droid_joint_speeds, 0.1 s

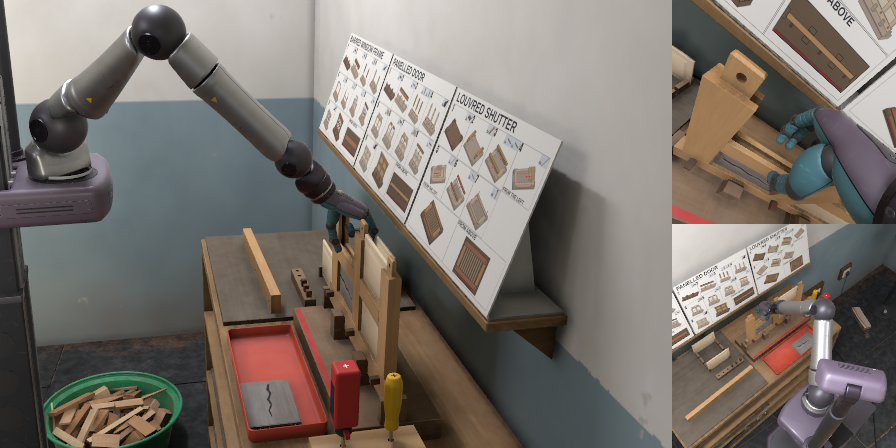R joints 44 53 26 89 -1 5 -31, 637 -215 1021, 7 0 -100, 100 -5 7, 37, tips 15 21 124, 24 73 125, 6 73 125, -10 40 66, -22 39 60. Torso joints 839. Camera 156 -1708 1653, 27 90 -35, 96 -28 3

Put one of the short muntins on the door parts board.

[-0.01, 0.15, -0.01, -0.03, -0.03, -0.11, -0.03, 0.68, 0.000, 0.041, -0.010, 0.000, 0.000, 0.000, 0.000, -0.016, -0.010, 0.000, 0.000, 0.000, 0.009, 0.000, -0.011, 0.000]
